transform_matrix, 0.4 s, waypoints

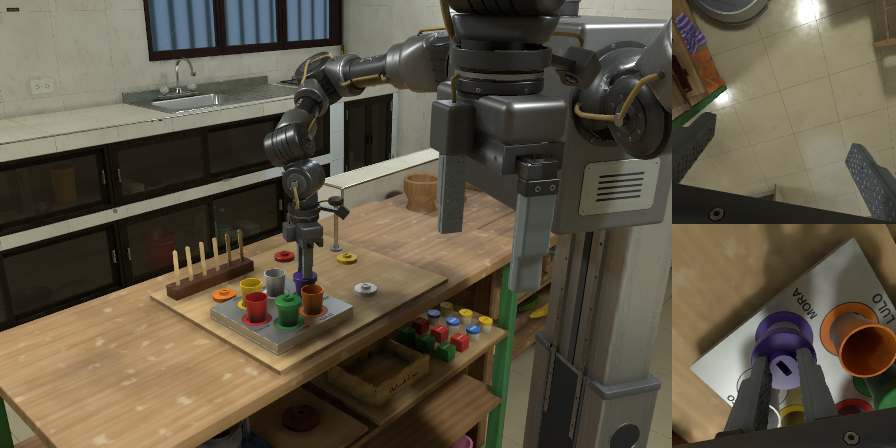R 340 -395 103, 1 -1 -100, -10 99 -1, 23. L 379 425 490, 0 0 -100, 0 100 0, 110. Base. Camera 618 836 677, -26 -90 -35, -96 27 0
right matrix: -0.995 -0.101 0.007 0.340 -0.101 0.995 -0.006 -0.395 -0.006 -0.006 -1.000 0.103; gripper: 0.023
left matrix: -1.000 0.000 0.001 0.379 0.000 1.000 -0.001 0.425 -0.001 -0.001 -1.000 0.490; gripper: 0.110
base: 0.000 0.000 0.000

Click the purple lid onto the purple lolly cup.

right matrix: -0.995 -0.101 0.002 0.340 -0.101 0.995 0.002 -0.396 -0.003 0.002 -1.000 0.106; gripper: 0.038
left matrix: -1.000 0.000 -0.001 0.381 0.000 1.000 0.000 0.423 0.001 0.000 -1.000 0.490
